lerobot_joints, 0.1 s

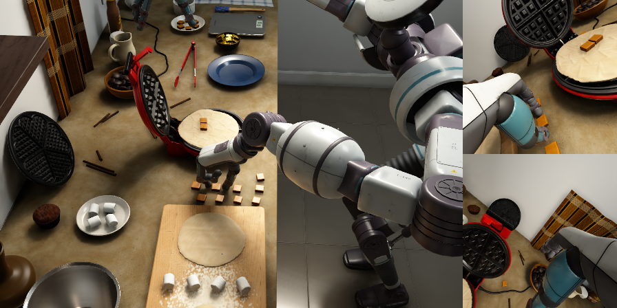R joints 144 35 -73 94 75 -97 55, 798 -95 313, 0 0 -100, 100 0 0, 119, tips 21 -14 152, 30 130 154, 6 130 155. L joints -22 113 58 125 69 -55 52, 686 258 22, 3 -1 -100, -97 23 -3, 13, tips 21 -34 153, 23 -82 155, 9 -54 93. Torso joints 290. Camera 727 1212 999, -6 -74 -67, -100 9 0
{"right_j1.pos": 143.6, "right_j2.pos": 35.0, "right_j3.pos": -72.8, "right_j4.pos": 93.6, "right_j5.pos": 74.8, "right_j6.pos": -96.7, "right_j7.pos": 55.3, "right_grip.pos": 100, "right_thumb_x.pos": 21.3, "right_thumb_y.pos": -13.5, "right_thumb_z.pos": 151.9, "right_index_x.pos": 30.0, "right_index_y.pos": 129.5, "right_index_z.pos": 153.6, "right_middle_x.pos": 5.7, "right_middle_y.pos": 130.2, "right_middle_z.pos": 154.5, "left_j1.pos": -21.6, "left_j2.pos": 112.7, "left_j3.pos": 58.1, "left_j4.pos": 125.4, "left_j5.pos": 69.5, "left_j6.pos": -54.8, "left_j7.pos": 52.1, "left_grip.pos": 11, "left_thumb_x.pos": 21.3, "left_thumb_y.pos": -34.4, "left_thumb_z.pos": 153.3, "left_index_x.pos": 23.4, "left_index_y.pos": -81.9, "left_index_z.pos": 154.8, "left_middle_x.pos": 8.5, "left_middle_y.pos": -54.5, "left_middle_z.pos": 93.1, "t1.pos": 290.4}

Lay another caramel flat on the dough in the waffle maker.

{"right_j1.pos": 143.6, "right_j2.pos": 35.0, "right_j3.pos": -72.9, "right_j4.pos": 93.5, "right_j5.pos": 74.8, "right_j6.pos": -96.6, "right_j7.pos": 55.3, "right_grip.pos": 100, "right_thumb_x.pos": 21.2, "right_thumb_y.pos": -13.5, "right_thumb_z.pos": 151.9, "right_index_x.pos": 30.0, "right_index_y.pos": 129.5, "right_index_z.pos": 153.6, "right_middle_x.pos": 5.7, "right_middle_y.pos": 130.2, "right_middle_z.pos": 154.5, "left_j1.pos": -21.9, "left_j2.pos": 112.8, "left_j3.pos": 57.9, "left_j4.pos": 125.4, "left_j5.pos": 69.0, "left_j6.pos": -54.5, "left_j7.pos": 52.4, "left_grip.pos": 5, "left_thumb_x.pos": 21.3, "left_thumb_y.pos": -40.1, "left_thumb_z.pos": 153.3, "left_index_x.pos": 23.4, "left_index_y.pos": -77.2, "left_index_z.pos": 154.8, "left_middle_x.pos": 8.5, "left_middle_y.pos": -54.4, "left_middle_z.pos": 93.1, "t1.pos": 290.4}
